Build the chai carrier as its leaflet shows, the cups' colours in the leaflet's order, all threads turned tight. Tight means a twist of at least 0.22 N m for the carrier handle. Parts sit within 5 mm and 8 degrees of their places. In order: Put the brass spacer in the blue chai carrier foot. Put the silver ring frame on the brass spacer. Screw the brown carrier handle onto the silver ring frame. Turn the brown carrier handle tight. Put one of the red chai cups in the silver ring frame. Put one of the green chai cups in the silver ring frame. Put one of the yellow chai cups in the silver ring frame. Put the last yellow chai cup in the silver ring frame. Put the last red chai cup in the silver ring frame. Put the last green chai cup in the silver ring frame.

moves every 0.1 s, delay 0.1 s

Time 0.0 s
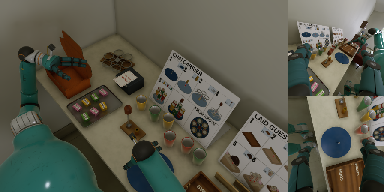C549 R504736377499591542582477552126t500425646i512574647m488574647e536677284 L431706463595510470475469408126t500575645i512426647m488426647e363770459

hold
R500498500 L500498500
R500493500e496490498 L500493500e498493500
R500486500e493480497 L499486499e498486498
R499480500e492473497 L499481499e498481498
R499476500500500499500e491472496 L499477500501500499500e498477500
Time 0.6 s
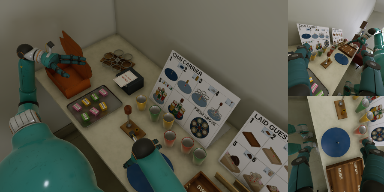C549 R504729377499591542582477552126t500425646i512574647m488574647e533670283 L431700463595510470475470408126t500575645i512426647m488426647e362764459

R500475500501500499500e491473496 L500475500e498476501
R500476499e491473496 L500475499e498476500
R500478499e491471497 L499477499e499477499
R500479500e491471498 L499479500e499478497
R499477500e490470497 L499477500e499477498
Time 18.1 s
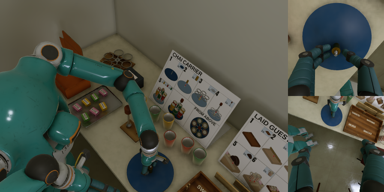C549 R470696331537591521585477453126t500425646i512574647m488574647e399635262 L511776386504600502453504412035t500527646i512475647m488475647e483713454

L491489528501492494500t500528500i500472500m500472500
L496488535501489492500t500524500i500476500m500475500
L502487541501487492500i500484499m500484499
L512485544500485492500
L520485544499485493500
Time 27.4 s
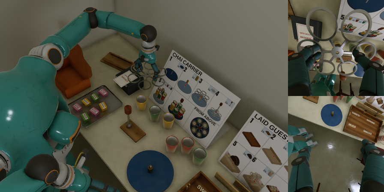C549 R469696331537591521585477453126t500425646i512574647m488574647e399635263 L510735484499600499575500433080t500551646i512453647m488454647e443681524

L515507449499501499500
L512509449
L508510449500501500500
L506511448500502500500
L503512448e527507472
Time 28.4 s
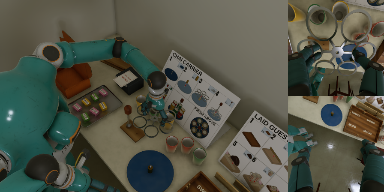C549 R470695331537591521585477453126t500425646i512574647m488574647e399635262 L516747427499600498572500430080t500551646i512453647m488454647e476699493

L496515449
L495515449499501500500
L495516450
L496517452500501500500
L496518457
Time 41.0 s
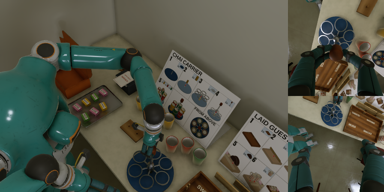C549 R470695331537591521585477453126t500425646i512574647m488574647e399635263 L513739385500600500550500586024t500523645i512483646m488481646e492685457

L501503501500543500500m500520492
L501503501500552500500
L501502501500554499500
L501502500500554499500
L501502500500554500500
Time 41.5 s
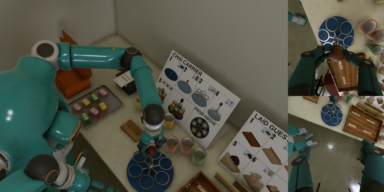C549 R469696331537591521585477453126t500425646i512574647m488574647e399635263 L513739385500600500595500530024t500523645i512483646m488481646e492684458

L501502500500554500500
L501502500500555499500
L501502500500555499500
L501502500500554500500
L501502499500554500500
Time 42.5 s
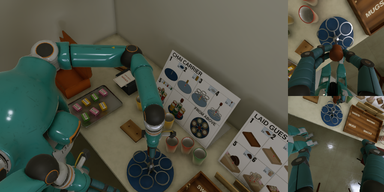C549 R469696331537591521585477453126t500425646i512574647m488574647e399635263 L513740385500600500484501401024t500523645i512483646m488481646e492681457

L499502500500554500500
L499502500499554500500
L499502500499554500500
L499502500500554499500
L499502500500555499500
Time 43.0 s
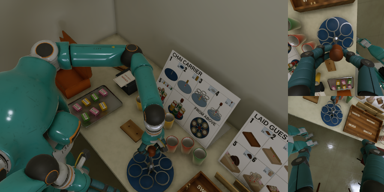C549 R470696331537591521585477453126t500425646i512574647m488574647e399635263 L513740384500600500404500472024t500523645i512483646m488481646e492680457

L500502501500555500500
L500502501500554500500
L500502501500554500500
L500502501500554499500
L500502501500550499500
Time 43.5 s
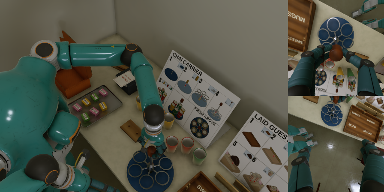C549 R469696331537591521585477453126t500425646i512574647m488574647e399635263 L513740384500600500419500559024t500523645i512483646m488481646e492679457

L500502501500532500500
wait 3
L500501501t500488496i500510497m500511497
Lt500501500i500501500m500501500
Lt500502500i500499500m500499500
L501501501t500502500i500497500m500497500
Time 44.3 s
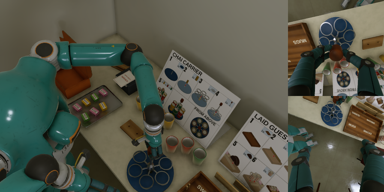C549 R470696331537591521585477453126t500425646i512574647m488574647e399635263 L513740384500600500456500590027t500525645i512482647m488480647e492679457

Lt500503500i500496500m500496500
L500500500501497500500t500504500i500492500m500494500
L500500500501478500500t500504501i500491500
L500500500500457500500t500501501i500494500m500496500
L500500500500448500500i500498500
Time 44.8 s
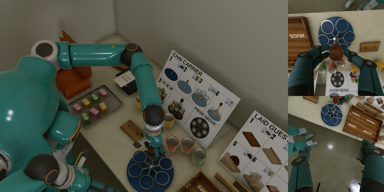C549 R470695331537591521585477453126t500425646i512574647m488574647e399635263 L513740385500600501436500577038t500529645i512473647m488474647e492679457

L500500500500446500500t500499500
L501500499500446501500
L501500500500447501500
L500500500500446500500
L500501500500446500500
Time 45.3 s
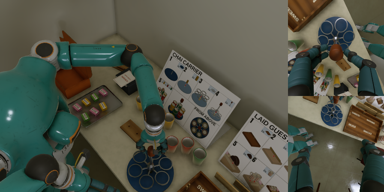C549 R470695331537591521585477453126t500425646i512574647m488574647e399635263 L513740385500600500401500486039t500528646i512472647m488473647e492679457

L500500500500446500500
L500500500500446500500
L500500500500446501500
L500500500500447501500
L500500500500447500500
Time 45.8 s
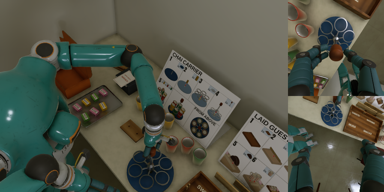C549 R470695331537591521585477453126t500425646i512574647m488574647e399635263 L513740385500600500461500408039t500528646i512472647m488473647e492680457

L500501501500446500500
L500501501500446501500
L500500501500446501500
L500500500501446500500
L500500500501446500500
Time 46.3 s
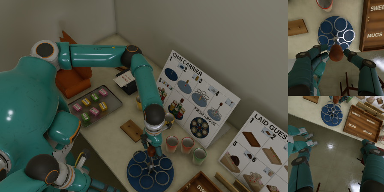C549 R470695331537591521585477453126t500425646i512574647m488574647e399635263 L513740385500600500566500425039t500528646i512472647m488473647e492682457

L500500500500446500500
L499500500500447501500
L499500500500447501500
L500500500500446500500
L500500500500446500500
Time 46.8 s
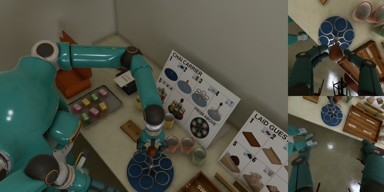C549 R470696331537591521585477453126t500425646i512574647m488574647e399635263 L513740385500600500598500518039t500528646i512472647m488473647e492683457

L499500500500446501500
L499501500500446501500
L500501499500446500500
L500500499500447500500
L500500500500450500500
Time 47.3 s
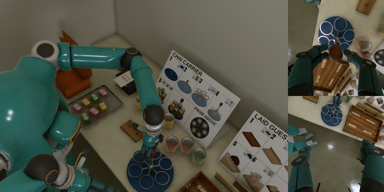C549 R470696331537591521585477453126t500425646i512574647m488574647e399635263 L513740385500600500545500589039t500528646i512472647m488473647e492684457

L500500500500469500500
L500500500500489501500
hold
hold
L500500501t500496500i500505500m500504500
L500501501t500495500m500505500
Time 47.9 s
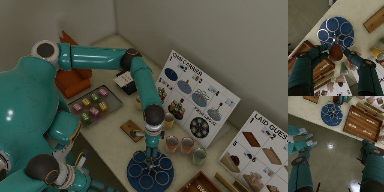C549 R470696331537591521585477453126t500425646i512574647m488574647e399635263 L513740385500600500508500600039t500528646i512472647m488473647e492685457

L500501501t500495500i500505500m500505500
Lt500495500i500506500m500505500
Lt500495500i500505500m500505500
Lt500499500i500501500m500501500
Lt500490497i500507498m500507498
Lt500481492i500515495m500514495
L500501500t500474488i500520492m500520492
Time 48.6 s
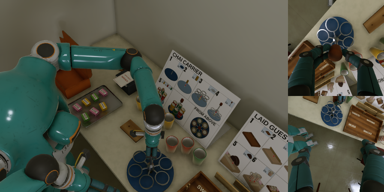C549 R470696331537591521585477453126t500425646i512574647m488574647e399635263 L513740385500600500509500600026t500522646i512479647m488478647e492685457

L500502500500504499500
L500501500500523499500t500475489i500521492m500521493
L501501500500543500500m500520493
L501501499500552500500
L501501499500554500500
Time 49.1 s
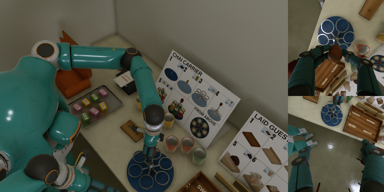C549 R470696331537591521585477453126t500425646i512574647m488574647e399635263 L513740385500600500559500581024t500520645i512480646m488479646e492685458

L501501499500554499500
L501501498500554499500
L500501498500554499500
L500501498500554500500
L500501498500554500500
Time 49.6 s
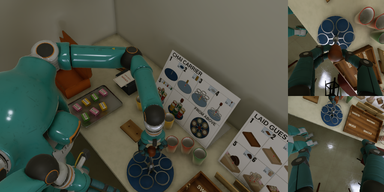C549 R470696331537591521585477453126t500425646i512574647m488574647e399635263 L513740385500600500600500491024t500520645i512480646m488479646e492683457

L499501498500554499500
L499500498499554499500
L499500498499554500500
L498501498500554500500
L498501498500554499500
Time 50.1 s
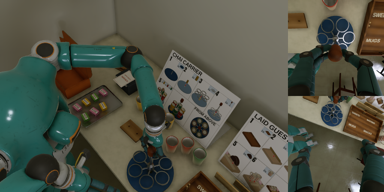C549 R470696331537591521585477453126t500425646i512574647m488574647e399635263 L513740384500600501544501410024t500520645i512480646m488479646e492681456

L498500499499554499500
L498500499499554500500
L498500499500554500500
L498500499499555500500
L498500500499555500500
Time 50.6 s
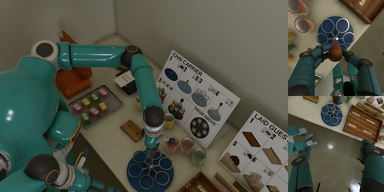C549 R470696331537591521585477453126t500425646i512574647m488574647e399635263 L513740384500600501455501411024t500520645i512480646m488479646e492680456

L498500500499554500500
L498500500500554500500
L498500501500554500500
L498500501499554500500
L499500501499554500500
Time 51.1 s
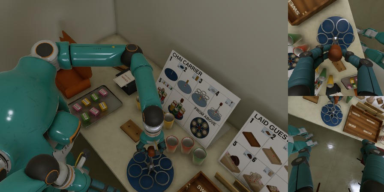C549 R470696331537591521585477453126t500425646i512574647m488574647e399635263 L512741385500600500400500503024t500520645i512480646m488479646e492679457

L499500501500554500500
L500500501500554500500
L500500501500554500500
L500500501500550500500
L500500501500531500500
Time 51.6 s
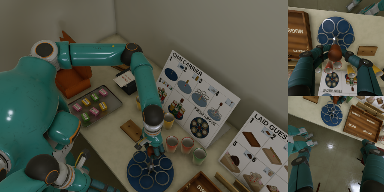C549 R470696331537591521585477453126t500425646i512574647m488574647e399635263 L512741385500600500449500586024t500520645i512480646m488479646e492679458

L500500500500511500500
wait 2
L500499500t500481493i500515495m500515495
Lt500493498i500505499m500505499
Lt500501500i500499500m500499500
Lt500502500i500498500m500498500
Lt500503500i500497500m500497500
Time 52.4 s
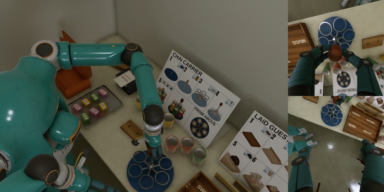C549 R470696331537591521585477453126t500425646i512574647m488574647e399635263 L512740385500600500457500590026t500522645i512479647m488478647e492679458

L500499500500496500500t500504500i500496500m500496500
L499499500500477500500t500505500i500495500m500495500
L499500500500457500500m500497500
L499501499500448501500
L499500499500447501500
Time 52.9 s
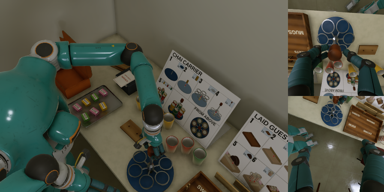C549 R470695331537591521585477453126t500425646i512574647m488574647e399635263 L512740385501600500429500571038t500527646i512473647m488473647e492679458

L500500499500446500500
L500500499500446500500
L500500499500446501500
L501500499500446501500
L501500499500446500500
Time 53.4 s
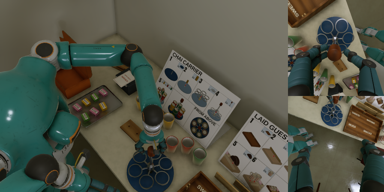C549 R470696331537591521585477453126t500425646i512574647m488574647e399635263 L512740384500600500403500476039t500528646i512472647m488472647e492679457

L500500499500447500500
L500500499500447501500
L501500499500446501500
L501500499501446500500
L501500500501446500500
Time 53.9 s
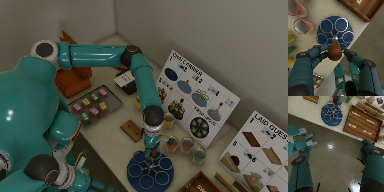C549 R470696331537591521585477453126t500425646i512574647m488574647e399635263 L512740384500600500470500405039t500528646i512472647m488472647e492680457

L501500500500446500500
L501500501500446500500
L501500501500446501500
L501501501500446501500
L501501501500446500500
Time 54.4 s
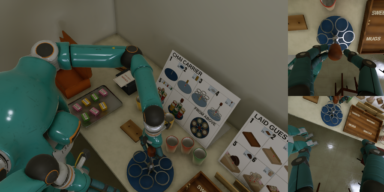C549 R470696331537591521585477453126t500425646i512574647m488574647e399635263 L513740384500600500566500425039t500528646i512472647m488472647e492681457

L501500501500446500500
L500499501500446500500
L500500501500447501500
L500500501500447501500
L499500501500446501500
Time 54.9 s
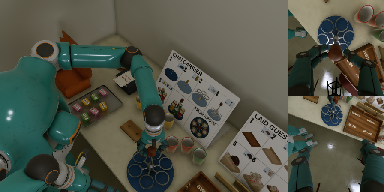C549 R470695331537591521585477453126t500425646i512574647m488574647e399635263 L513740385500600500598500518039t500528646i512472647m488472647e492683457

L499500501500446500500
L499500501501446500500
L499500501500446501500
L499500500500450501500
L500500500500469500500
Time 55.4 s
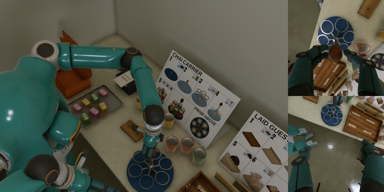C549 R470696331537591521585477453126t500425646i512574647m488574647e399635263 L513740385500600500527500596039t500528646i512472647m488472647e492685458

L500500500500489500500
hold
hold
L500501500t500496500i500505500m500505500
Lt500495500i500506500
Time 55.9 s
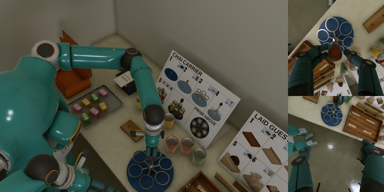C549 R470696331537591521585477453126t500425646i512574647m488574647e399635263 L513740385500600500509500600038t500528646i512473647m488473647e492685458

Lt500495500m500505500
Lt500495500i500506500m500505500
Lt500495500i500506500m500505500
Lt500499500i500502500m500501500
Lt500490496i500508497m500508497
L500501500t500481492i500515494m500515494
L500502500t500474488i500521491m500520492
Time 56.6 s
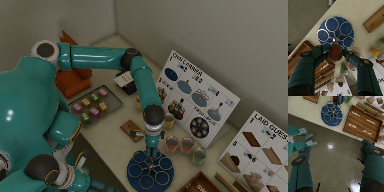C549 R470696331537591521585477453126t500425646i512574647m488574647e399635263 L513740385500600500509500600026t500522645i512479647m488478647e492685458

L500502500500504500500t500476489i500520492
L500501500500523500500t500475489m500520493
L501501500500543499500
L501501500500552499500
L501501499500554500500
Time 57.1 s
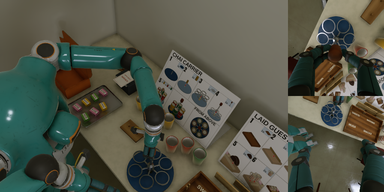C549 R470696331537591521585477453126t500425646i512574647m488574647e399635263 L513741385500600500541500591024t500521645i512480646m488479646e492685458

L501501499500554500500
L501501499500554499500
L500501498500554499500
L500501498500554500500
L500501498500554500500
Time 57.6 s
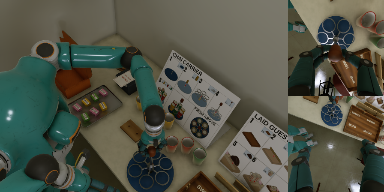C549 R469696331537591521585477453126t500425646i512574647m488574647e399635263 L513741385500600500599500512024t500521645i512480646m488479646e492683457

L500501498499554499500
L499501498499555499500
L499501498500555499500
L499501498500554500500
L498501498500554500500
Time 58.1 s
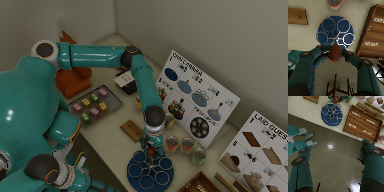C549 R470696331537591521585477453126t500425646i512574647m488574647e399635263 L513741384500600501553500415024t500521645i512480646m488479646e492681456

L498501499499554499500
L498501499499554500500
L498501499500554500500
L498501499500554500500
L498500500499554500500
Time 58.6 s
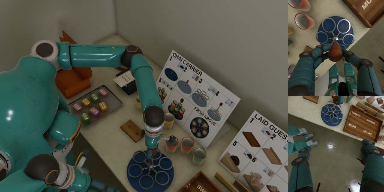C549 R470696331537591521585477453126t500425646i512574647m488574647e399635263 L513741384500600501455501411024t500521645i512480646m488479646e492680456

L498500500499554500500
L498501500499554500500
L498500501500554500500
L498500501500554500500
L499500501500555500500
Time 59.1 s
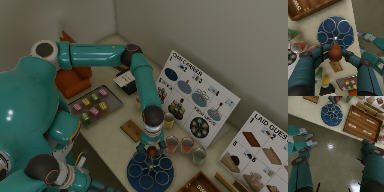C549 R470696331537591521585477453126t500425646i512574647m488574647e399635263 L512741384500600501402501482024t500521645i512480646m488479646e492679457

L499500501499555500500
L500500501500554500500
L500500501500554500500
L500500501500550500500
L500500501500531500500
